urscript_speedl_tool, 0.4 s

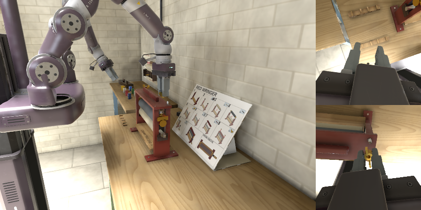R 22 202 795, 1 100 -3, 58 -3 -81, 17. L -280 223 1280, 54 84 -8, -13 0 -99, 34. Base. Camera 499, 0 30 95, 100 1 0

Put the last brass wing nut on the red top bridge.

speedl(in_tool([0.034, 0.019, 0.015, 0.06, 0.00, 0.05]), a=5) # right
rq_move(234) # right
speedl(in_tool([0.000, 0.000, 0.000, 0.00, 0.00, 0.00]), a=5) # left
rq_move(162) # left
set_base([0.000, 0.000, 0.000])
